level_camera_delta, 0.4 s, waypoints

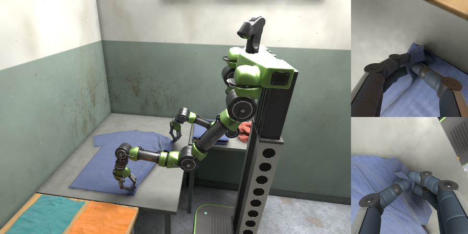R 11 874 1348, 0 100 0, 76 0 -65, 0, tips 0 -6 144, 12 6 145, -12 8 146. L -230 911 892, 42 91 -6, -89 40 -23, 0, tips 0 10 145, 12 -4 147, -12 -8 147. Base. Camera 1760, 1 46 89, 100 -2 0

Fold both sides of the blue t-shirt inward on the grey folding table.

R483481506t500527482i500478488m500477488 L500500500t500469481i500526485m500525486
